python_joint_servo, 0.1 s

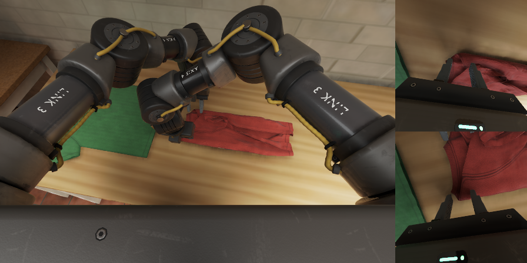R joints 89 -20 -121 86 -71 -12 29, 449 55 35, 27 -13 -95, -19 -98 8, 42. L joints 84 -12 -121 43 -67 27 -42, 571 10 35, -17 -5 -98, -19 -98 8, 41. Torso joints 767. Base. Head 0 60. Camera 116 1 646, 50 0 -87, 0 -100 0
right.servo_j([1.547, -0.355, -2.115, 1.507, -1.241, -0.213, 0.498])
right.gripper.move(0.042)
left.servo_j([1.470, -0.203, -2.110, 0.749, -1.175, 0.470, -0.737])
left.gripper.move(0.041)
torso.move(0.767)
base.move(0.000, 0.000, 0.000)
head.move(0.000, 1.052)

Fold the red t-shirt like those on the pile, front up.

right.servo_j([1.540, -0.335, -2.120, 1.539, -1.228, -0.248, 0.513])
right.gripper.move(0.039)
left.servo_j([1.469, -0.242, -2.168, 0.711, -1.157, 0.515, -0.721])
left.gripper.move(0.040)
torso.move(0.766)
head.move(-0.003, 1.051)
